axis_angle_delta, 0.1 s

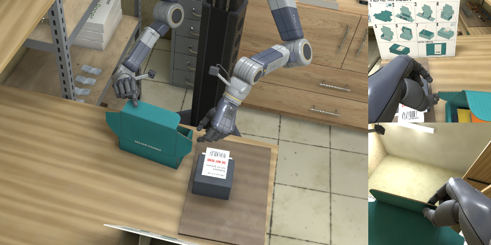R 585 -13 1049, 73 66 -17, 22 1 98, 0, tips 16 44 123, 16 57 126, 6 45 63, -10 43 56, -22 42 51. L 599 224 1060, 19 -53 -82, -89 -45 8, 14, tips 15 -26 125, 15 -67 125, 6 -43 75, -10 -40 66, -22 -39 60. Base. Camera 1517 553 2174, -62 -26 -74, -45 89 6

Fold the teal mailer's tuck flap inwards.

right position: 0.1 0.0 -0.8; rotation: 0.01 -0.99 0.11 4.7; thumb: -0.2 0.9 -0.3; index: 0.4 -2.2 -0.9; middle: 0.0 0.0 0.0; ring: 0.0 0.0 0.0; little: 0.1 -0.1 0.1
left position: 0.1 0.0 0.0; gripper: 1.4; thumb: 0.0 0.0 0.0; index: 0.0 0.0 0.0; middle: 0.0 0.0 0.0; ring: 0.0 0.0 0.1; little: 0.1 0.0 0.0
base: 0.0 0.0 0.0
